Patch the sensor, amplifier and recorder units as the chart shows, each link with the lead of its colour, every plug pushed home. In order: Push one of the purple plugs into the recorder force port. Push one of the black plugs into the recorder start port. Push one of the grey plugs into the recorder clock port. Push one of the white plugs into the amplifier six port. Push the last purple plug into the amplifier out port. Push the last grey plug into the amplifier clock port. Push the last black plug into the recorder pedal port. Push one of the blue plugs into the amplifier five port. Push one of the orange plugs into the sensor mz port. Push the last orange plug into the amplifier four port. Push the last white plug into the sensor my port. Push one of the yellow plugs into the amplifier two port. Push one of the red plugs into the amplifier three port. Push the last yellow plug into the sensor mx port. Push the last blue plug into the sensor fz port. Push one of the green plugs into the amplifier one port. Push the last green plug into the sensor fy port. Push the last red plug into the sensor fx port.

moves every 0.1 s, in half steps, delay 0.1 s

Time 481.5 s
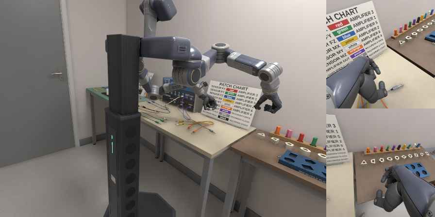C518 R626564456480590539598517512011t517529606i517566607m506543574r490540566l478539560e573497494 L586591531517591463409500459011t517471606i517435608m507456574r490460566l478461559e484574566

L496554494
L498572490
L500578488
L500570486e488518482
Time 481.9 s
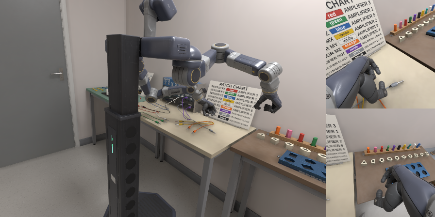C518 R626564456480590539598517512011t517529606i517566607m506543574r490540566l478539560e573497494 L586606529516591463409500459011t517471606i517435608m507456574r490460566l478461559e480580561

L500554488
L500528494
hold
hold
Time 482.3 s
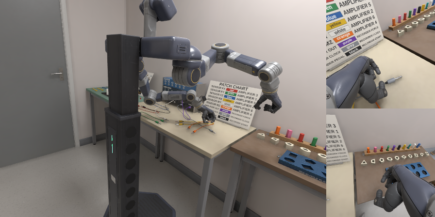C518 R626564456480590539598517512011t517529606i517566607m506543574r490540566l478539560e573497494 L586614527517591463409500459011t517471606i517435608m507456574r490460566l478461559e479581560

hold
hold
L502518492
L504538484
L506546478
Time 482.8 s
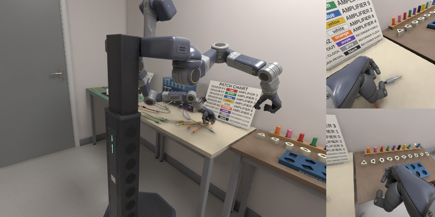C518 R626564456480590539598517512011t517529606i517566607m506543574r490540566l478539560e573497494 L587618525517591463409500459011t517471606i517435608m507456574r490460566l478461559e480582558

L508546476t501499500
L506540482t501497499i501503499m500500499
L502528492500498500500t500498500i500502500m499500500
L498512498t500496499i500504499m500500499r500500499l501500499
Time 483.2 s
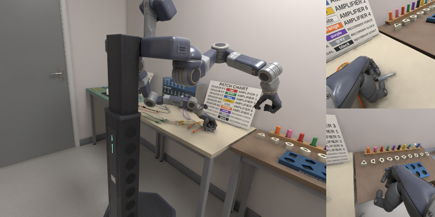C518 R626564456480590539598517512011t517529606i517566607m506543574r490540566l478539560e573497494 L589627522517591463409500458008t518469606i518437607m506456574r490460566l478461559e481584555

Lt500501501i500500501m500500501r500500501l501500500
L496502500t500498500i500502500m500500499r500500499
Lt500495498i501506498m500500497r500499498l500500498
Lt501487494i502512494r500500497
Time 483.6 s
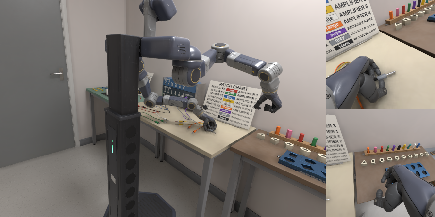C518 R626564456480590539598517512011t517529606i517566607m506543574r490540566l478539560e573497494 L589627522517591463409500458004t518467605i518439607m506457572r490460565l479461559e481584554

Lt502481490i504518490m500500497r500500497l501500497
Lt502484492i503515492m500500497r500500497l501499498
Lt502487494i503513494m500500497r500500497l501499498
Lt502485492i503515492m500500497r500500497l500500498
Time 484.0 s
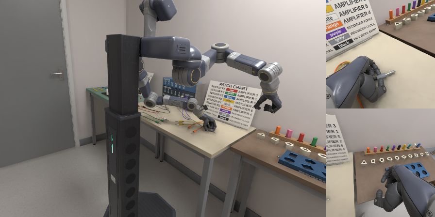C518 R626564456480590539598517512011t517529606i517566607m506543574r490540566l478539560e573497494 L589627522517591463409500458000t518464605i518441606m506457568r490460561l479460555e481584554

Lt502483490i503517490m500500497l500500498
Lt502482489i504518489m500500497r500499497l500500498
Lm500500497l500499498
Lm500499498r500499498l500499498
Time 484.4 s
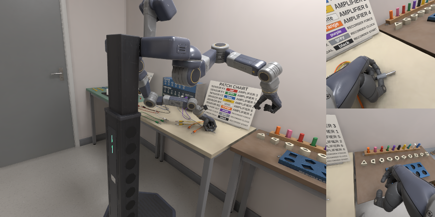C518 R626564456480590539598517512011t517529606i517566607m506543574r490540566l478539560e573497494 L589627522517591463409500458000t518463605i519441606m506457565r490459558l479460553e481584554

L498498498r500499498
L498480500
L498454500t502484490i503516490m500499499r500499499l500499499e508488516
L496428504500498498500t502488493i503513493m500499498r500499499e510484522
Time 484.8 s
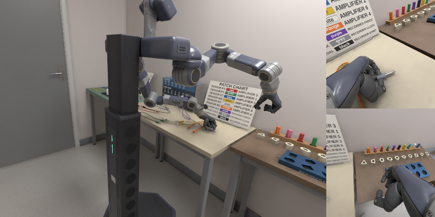C518 R626564456480590539598517512011t517529606i517566607m506543574r490540566l478539560e573497494 L589622522517591463409500458000t518463605i519441607m506455563r490458556l478459551e481583556

L492414510500494498500t501493496i501509495l500499499
L482428528502482498500r499499499
L472452546502470498500t501490494i502510494
L468470554502464496500t502487493i503512493m500500501
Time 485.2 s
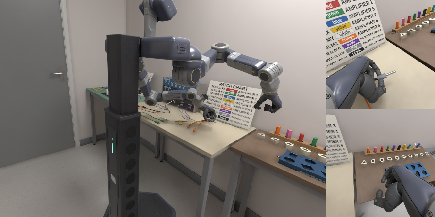C518 R626564456480590539598517512011t517529606i517566607m506543574r490540566l478539560e573497494 L586607528523591467416502446001t518464605i518441606m506455562r490457555l478458550e479583558

L466478556504464496500t502485492i503514492
L466484556504464496500t502483490i501516490e474512492
L468486554504464496500t504481488i499517489
L468486552504464498500
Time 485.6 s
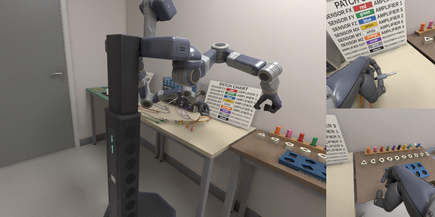C518 R626564456480590539598517512011t517529606i517566607m506543574r490540566l478539560e573497494 L579603541534591477434506425001t517464605i520442606m506455562r490457555l478458550e473586555

L468484554504464498500t505480488i503519489
L468484554504464498500t504480488
L466486554506464498500
L466486552506464498500e496502500
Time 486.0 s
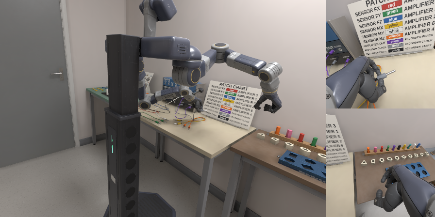C518 R626564456480590539598517512011t517529606i517566607m506543574r490540566l478539560e573497494 L573600553541591491457510410001t518464605i518442607m506455562r490457555l478458550e470588552

L468484554506464498500
L470484554506464498500t503481489i504517489
L468486552504464500500t503481488i504518488
L468486552504464500500t502484491i503514491
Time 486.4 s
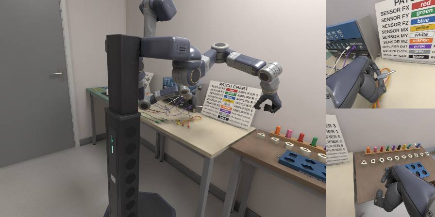C518 R626564456480590539598517512011t517529606i517566607m506543574r490540566l478539560e573497494 L566597566542590506484513402001t518464605i518442607m506455562r490457555l478458550e470588552

L470484552506464500500t502489494i502511494m500500499r500499499
L468484554506464500500t501491496i501508496
L468484554506464502500r500499500e514486516
L470486552506464502500e518484520
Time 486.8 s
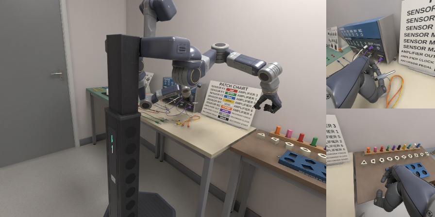C518 R626564456480590539598517512011t517529606i517566607m506543574r490540566l478539560e573496494 L559594579538590521512518402001t518465606i518442607m506455562r490457555l478458550e473587554

L470484552506464502500t502488494i502511494m500500501r500500501
L468484552504464502500t502490495i502509495
L468484552504464502500
L470486554506464502500
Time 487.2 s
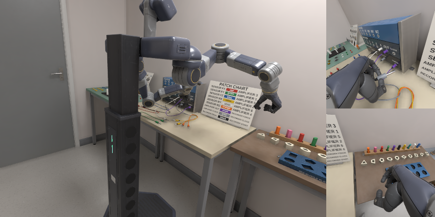C518 R626564456480590539598517512011t517529606i517566607m506543574r490540566l478539560e573497494 L552590591530589534538521410001t518465606i519442607m506455562r490457556l478458550e477584557

L472488556506464502500
L476496560504464502500
L484504562504468502500
L508528558502478502500e528476516
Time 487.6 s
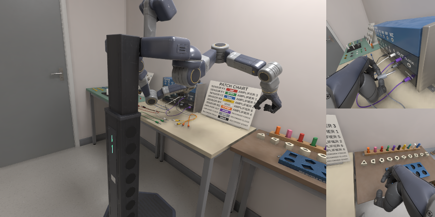C518 R626564456480590539598517512011t517529606i517566607m506543574r490540566l478539560e573497494 L547590605518588543560525424001t518465606i519442607m506455563r490457556l478458550e482580560

L530548554502488502500e532474512
L536538544t501489495i501510495
L534520530t502487493i502512493
L518506516t502485492i503514492
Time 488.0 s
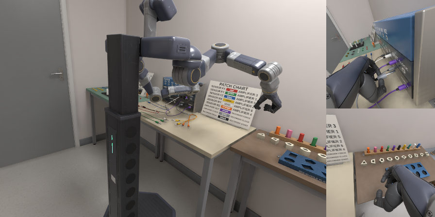C518 R626564457480590539598517512011t517529606i517566607m506543574r490540566l478539560e573496494 L555598615514588545564526428001t518465606i518442607m506455563r490457556l478458550e489575562

Lt502483490i503515490
L498498498t502484491i503515491
Lt501488494i502511494m500500499r500500499
Lt501491495i501509495
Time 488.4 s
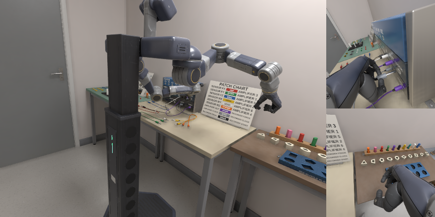C518 R626564456480590539598517512011t517529606i517566607m506543574r490540566l478539560e573496494 L555598616515588545564526428001t518464606i519442607m506455562r490457556l478458550e489574562

hold
hold
hold
L500500500
L502504502
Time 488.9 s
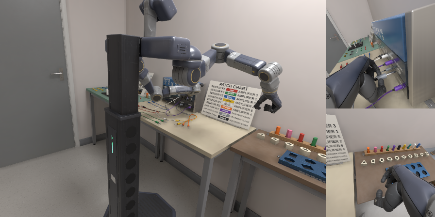C518 R626564456480590539598517512011t517529606i517566607m506543574r490540566l478539560e573496494 L556598616515588545564526428001t518465606i519442607m506455562r490457555l478458550e489574562

L504504504
L504502504
L504498504
L504496504498498500500
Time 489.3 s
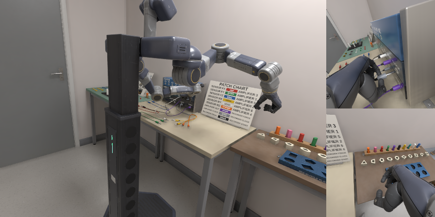C518 R626564456480590539598517512011t517529606i517566607m506543574r490540566l478539560e573497494 L557599617515588545564526428001t518465606i519442607m506455562r490457555l478458550e491573562

L504496504498496502500
L506496504496494504500
L506496502496494504500
L504496502498494504500
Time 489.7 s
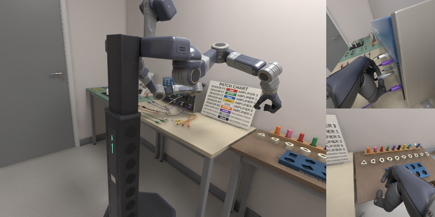C518 R626564456480590539598517512011t517529606i517566607m506543574r490540566l478539560e573496494 L559598618511590543566526430001t518465606i519442607m506455562r490457555l478458550e495570562

L504498502498496502500
L504498504
L504498506
L506498508t502489495i502510495m500500501r500500501
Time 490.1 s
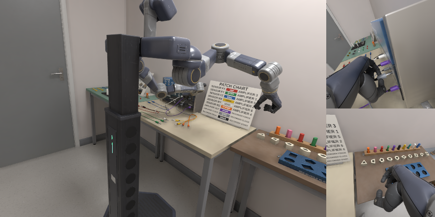C518 R626564456480590539598517512011t517529606i517566607m506543574r490540566l478539560e573496494 L560598619509590542567526431001t517465605i519442607m506455562r490457555l478458550e497568562

L506498506t503487494i502512494
Lt503485492i502514492
Lt503483490i503515490
Lt503481489i503517488
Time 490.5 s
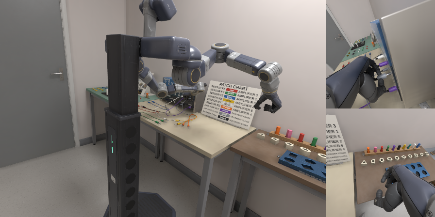C518 R626564456480590539598517512011t517529606i517566607m506543574r490540566l478539560e573497494 L561598619509590542567526431001t518464605i521442608m506455563r490457556l478458550e498567562

L500498500t503480488i502520486
hold
Lt503484491i502516490r500500499
Lt503488494i502511493m500500499r500499498
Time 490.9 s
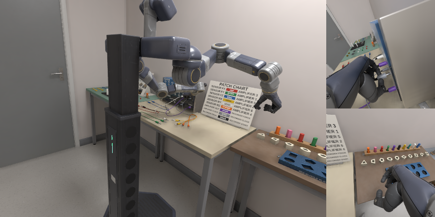C518 R626564456480590539598517512011t517529606i517566607m506543574r490540566l478539560e573497494 L561598619509590542567526431001t518464606i519442607m506455563r490457556l478458550e498567562

Lt502491496i501509495r500499499
Lt503488494i502512493
L502498502t502491495i502509495
L504496504t502491496r500501500
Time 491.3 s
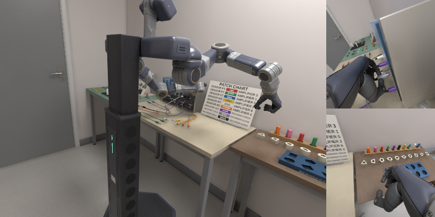C518 R626564456480590539598517512011t517529606i517566607m506543574r490540566l478539560e573496494 L561598619509590542567526431001t518464606i520442608m506455562r490456555l478458550e498567562

L508496506t502489494i501511493m500500501
L510498508t503486493i502513492
L510498510t504484492i503515491
L512498512t504483490i503517490
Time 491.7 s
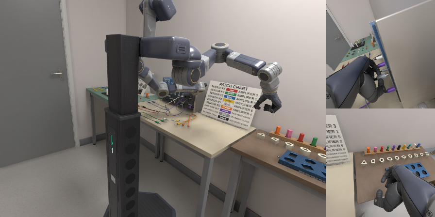C518 R626563456480590539598517512011t517529606i517566607m506543574r490540566l478539560e573497494 L562598620508590542567526431001t517464605i519442607m506455563r490457555l478458550e500565562

L516498514t505481489i504518488
L518498516t505480488i504519487
L518498514
L514498512
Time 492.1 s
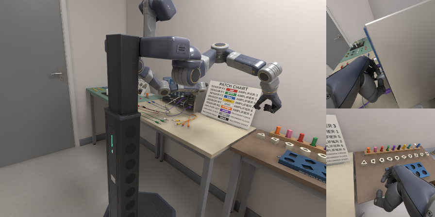C518 R626564456480590539598517512011t517529606i517566607m506543574r490540566l478539560e573497494 L564598622508590542567526431000t516464605i518442607m506455563r490457555l478458550e502563562

L514496512t504480488
hold
hold
hold
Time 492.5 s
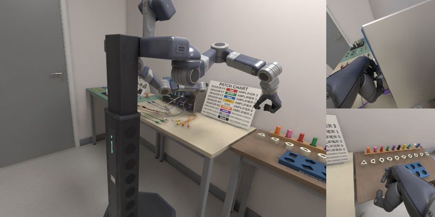C518 R626563456480590539598517512011t517529606i517566607m506543574r490540566l478539560e573497494 L564598623508590542568526431000t513463604i518441607m506455563r490457555l478458550e504562561

L504498504t505485492i503516491
L500498500t502495498i501506498
L500496500t500501500i500499500
L498492498t500502500i499498500
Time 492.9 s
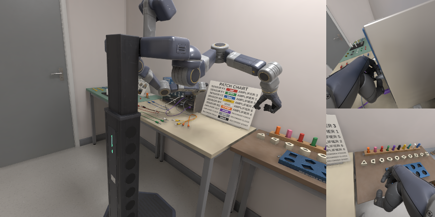C518 R626564456480590539598517512011t517529606i517566607m506543574r490540566l478539560e573497494 L564598622509590543567526431001t513464605i519441608m506455563r490457555l478458550e503563561

L488472490t500504501i500497499
L472450480t500504501i500497499
L446438474498492500500t502505501i500496500m500501505r500502504l500502503
L424440474498482498500t503504500i499497500m500502507r500501504l501503504
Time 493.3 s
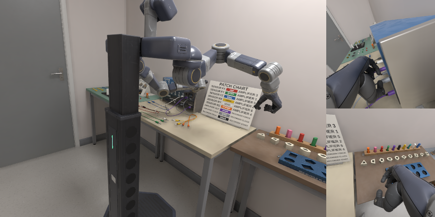C518 R626564456480590539598517512011t517529606i517566607m506543574r490540566l478539560e573496494 L561590620509590542567526431007t513468606i518437607m506455563r490457555l478458550e500565563

L426464484498474496500t503503500m500502507r500502507l500502504
L436488498498472496500m500500506r500501504l501501503e498524476
L442498504498472496500t501501501m500500505l501500505e512536446
L438502504498470496500t500505501i499495501r500500502e518534438
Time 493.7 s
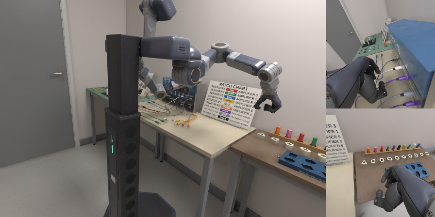C518 R626564456480590539598517512011t517529606i517566607m506543574r490540566l478539560e573496494 L544583617504591542582521446011t517472606i517434607m506457572r490459562l479461556e495572559

L420506508498460496500t499513502i499487500l500500503e522526438
L400510511498452494500t498515508i498480512r500500502e522518442
L390518513500446492500t498517513i499487512r500500502e518510454
L388524515500444492500e514502470
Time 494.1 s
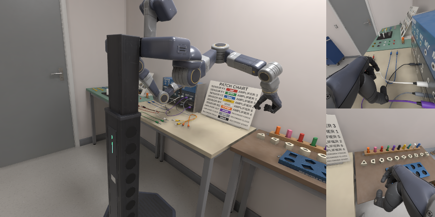C518 R626564456480590539598517512011t517529606i517566607m506543574r490540566l478539560e573497494 L524585620495591540596516477036t515488615i515415618m506457574r490459565l478461559e499577547

L388526515502444492500t498506506i499497503e510498486
L388530515502444492500t500501502i499497502r500500501e506496498
L388536515502444494500t500500501e510490502
L388538517504444494500t501500500e518482504
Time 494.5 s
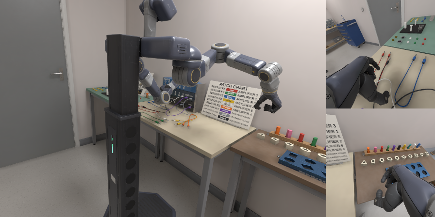C518 R626564456480590539598517512011t517529606i517566607m506543574r490540566l478539560e573497494 L499592623484592536598509519044t514493621i515412621m506457574r490460566l478461559e500576545

L390542515506444492500e524474512
L392548515506444492500e522466524
L398554515506450494500e504474538
L410556515506456496500
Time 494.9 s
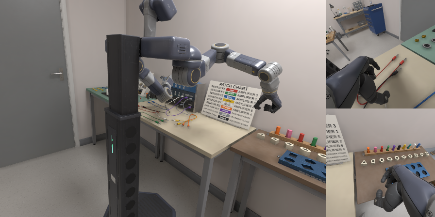C518 R626564456480590539598517512011t517529606i517566607m506543574r490540566l478539560e573496494 L475603626476592532582502557044t515493620i515412622m506457574r490460566l478461559e504571549

L436554514504470498500
L466550512502486498500
L486532504
L496510500
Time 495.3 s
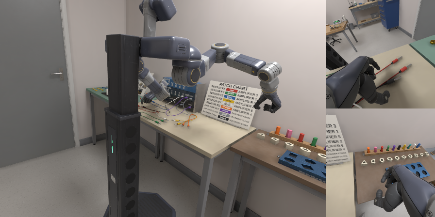C518 R626563457480590539598517512011t517529606i517566607m506543574r490540566l478539560e573497494 L465614629472591529573500569044t515493620i515412622m506457574r490460566l478461559e499571555

hold
hold
L492500524506500494500
L484504550512500488500
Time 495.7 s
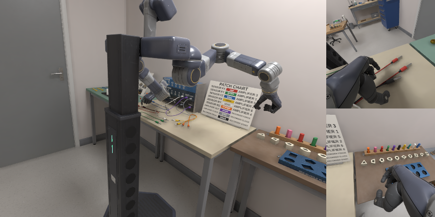C518 R626564456480590539598517512011t517529606i517566607m506543574r490540566l478539560e573496494 L465614631474591531573497568044t515493620i515412622m506457574r490460566l478461559e499571557

L478510562516502484500
L478518562516502484500
L484528540510500488500
L492532512
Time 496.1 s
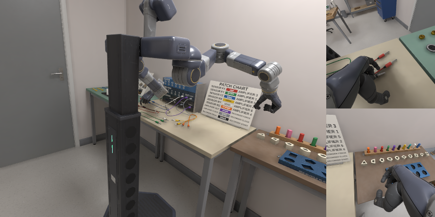C518 R626563457480590539598517512011t517529606i517566607m506543574r490540566l478539560e573496494 L461618644484590540572483567044t515493620i515412622m506457574r490460566l478461559e495568564

L500520490
L504504478
L508498468
L510498464e518512468
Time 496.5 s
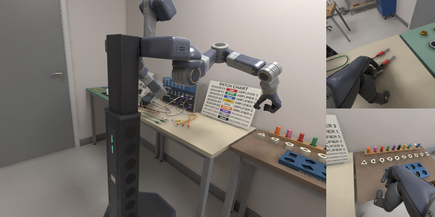C518 R626564457480590539598517512011t517529606i517566607m506543574r490540566l478539560e573496494 L462621640484590540572483567044t515493620i515412622m506457574r490460566l478461559e496570560

L510500468
L508500476
L504500486
Li501500500
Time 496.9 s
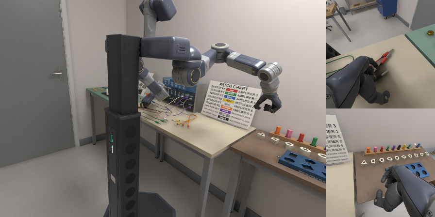C518 R626564456480590539598517512011t517529606i517566607m506543574r490540566l478539560e573497494 L464621635484590540572483567044t515493620i515412622m506457574r490460566l478461559e498572555

L498498498500500500500
hold
hold
Li499500500
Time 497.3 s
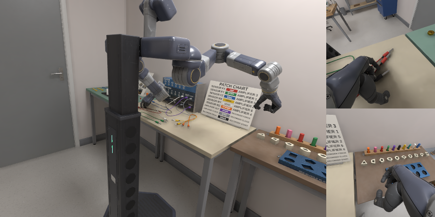C518 R626564457480590539598517512011t517529606i517566607m506543574r490540566l478539560e573497494 L464621635484590540572483567044t515493620i516413622m506457574r490460566l478461559e498572555

hold
L498496500
L500494500t500499498i500503495
L500494498t500496498i500503500
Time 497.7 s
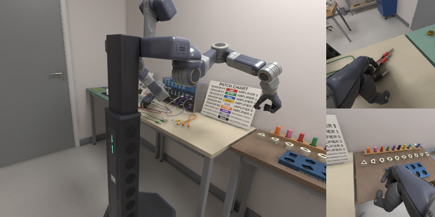C518 R626564456480590539598517512011t517529606i517566607m506543574r490540566l478539560e573497494 L464620635484590540572483567043t515493620i515414620m506457574r490460566l478461559e498572556

L498498498500498502500t501488499i501511500m500500498r500500498l500500499
L498502496498496502500t500497494i500503494m500500501r499500500l500500501
L498502496498496502500t501496498i501503499m500499500l501500500
L498504496496494504500t501490499i501509498m500500498r500500498l501500498
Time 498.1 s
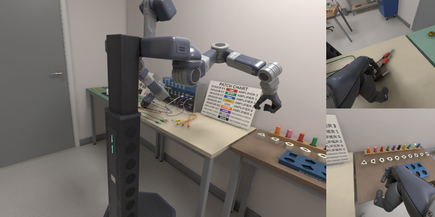C518 R626564456480590539598517512011t517529606i517566607m506543574r490540566l478539560e573497494 L464620635482590539571484569033t515486615i515420616m506457574r490460566l478461559e498572556

L498504496494490504500t500501495i500501492m500500501r500500501l501500500
L500508494494488506500t500502492i500498492m500500501r500500501l500500501
L498510494494488506500t500502491i500497492
L498510492492486506500t500499495i500501497
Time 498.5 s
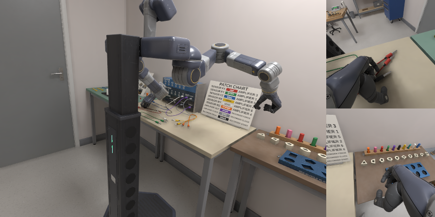C518 R626564457480590539598517512011t517529606i517566607m506543574r490540566l478539560e573497494 L464622634475591533565491575030t516484609i516422609m506456574r490460566l479461560e497570560

L498510492490484508500t501497497i501503498
L500510492490484508500t501495499i501505500
L500512492492486504500t501495500i501505500
L498512496496492502500t500496500i500505500
